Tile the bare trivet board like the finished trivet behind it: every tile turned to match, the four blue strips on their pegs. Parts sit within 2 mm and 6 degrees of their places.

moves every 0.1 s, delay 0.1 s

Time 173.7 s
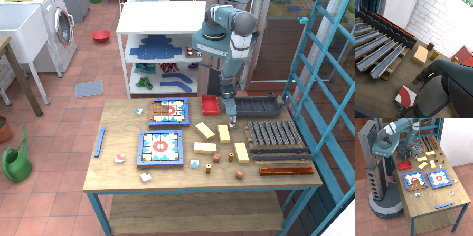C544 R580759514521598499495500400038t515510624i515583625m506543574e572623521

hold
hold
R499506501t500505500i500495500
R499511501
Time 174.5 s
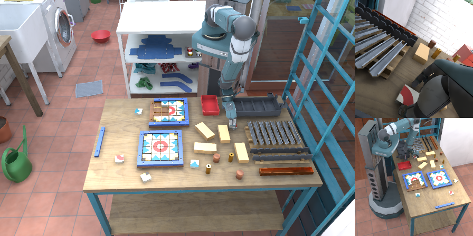C544 R580764513522598499495500400028t515516624i515576625m506543574e572628519

R500502500t500504500i500495500
Rt500504500i500495500
R500500500t500504500i500495500
R500500500500502499500t500501500i500498500
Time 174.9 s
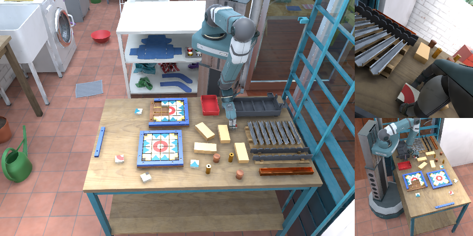C544 R580764513522598498495499400023t515519625i515572626m507543574e572629519

R502500498499509493500t501505499i501494499m500500498
R504501497498516486500t501507499i501493499m500500497
R503502498496519482500t501508499i501492499m500500497
R502502499495518482500t500508499m500500497
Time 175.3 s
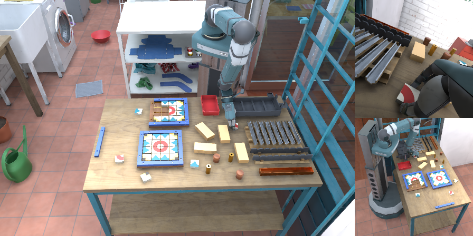C544 R582764512537592490476499403022t515520624i515571626m507543572e572633518

R500501500497511489500m500500497
R500499500499504496500m500500497
R500494500i501492498m500500497
R499487500
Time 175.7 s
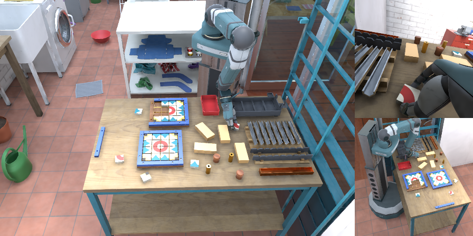C544 R582763511545588484466500406022t515520625i515570626m507543568e572636518

R495477499500501500500m500500497
R487470497501504500500
R471468494502509501500
R455472493503513501500t501508499m500501499
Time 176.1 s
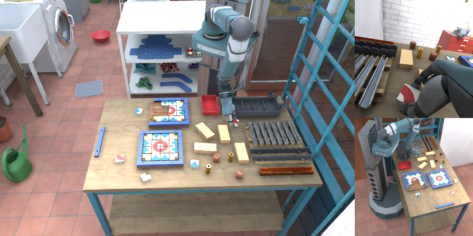C544 R576752510544588482460501408022t515520625i515570625m507543565e566623519

R444478494504516501500
R440485497505518501500
R438490501505518501500
R437494506505518501500
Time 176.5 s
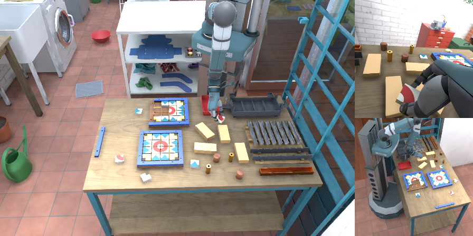C544 R552745508538590478439506421023t515520625i515570625m507544565e545612523

R436497511505519500500
R437499515505519500500
R439501520505519500500
R440502524504519499500
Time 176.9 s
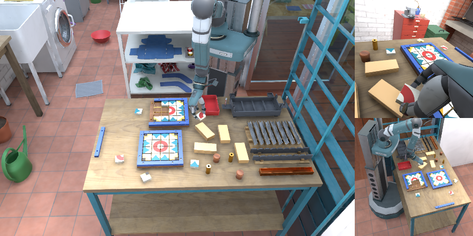C544 R527744513532591474420511441023t515520625i515570625m507544565e525608531

R441504528504519499500
R443506532505519499500
R446508537505519498500
R449509541504519498500
